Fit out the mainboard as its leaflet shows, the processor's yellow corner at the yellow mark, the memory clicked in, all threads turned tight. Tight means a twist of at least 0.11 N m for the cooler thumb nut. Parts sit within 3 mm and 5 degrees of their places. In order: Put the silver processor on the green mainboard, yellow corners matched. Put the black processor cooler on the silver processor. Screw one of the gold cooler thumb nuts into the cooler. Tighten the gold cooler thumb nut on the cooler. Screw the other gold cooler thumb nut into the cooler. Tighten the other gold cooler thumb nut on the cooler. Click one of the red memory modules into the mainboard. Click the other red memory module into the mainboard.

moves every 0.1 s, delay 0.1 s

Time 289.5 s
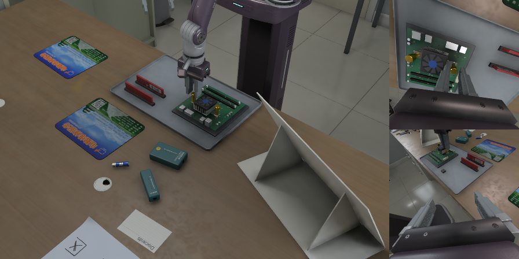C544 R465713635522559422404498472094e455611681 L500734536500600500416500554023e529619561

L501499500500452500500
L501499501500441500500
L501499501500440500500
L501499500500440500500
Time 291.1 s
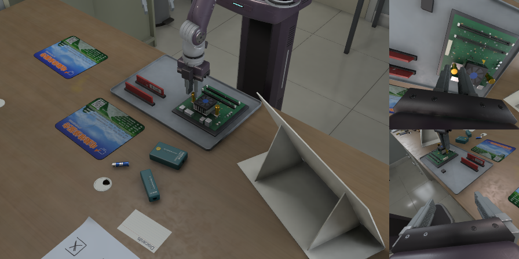C544 R465713635522559422404498472094e455611681 L500734536501600500590500456023e529619561

L501499500500439500500
L501499500500439500500
L501499500500439500500
L501500501500439500500
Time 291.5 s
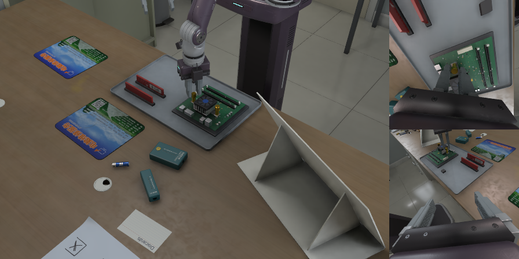C544 R465713635522559422404498472094e455611681 L500734536500600500591500542023e529619561

L501500501500439500500
L501499500500439500500
L501499500500443500484
L501499500500464500500
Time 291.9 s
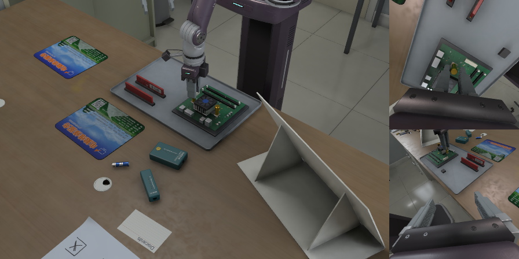C544 R465713635522559422404498472094e455611681 L500734536500600501534499594023e529619560

hold
L501500500499498501500
hold
L501499500500500500500
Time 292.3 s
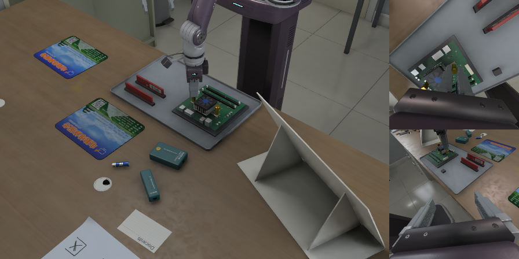C544 R465713635522559422404498472094e455611681 L500734536500600501491499600014e529619561

hold
hold
L501500500500521500500
L501500500500543500500
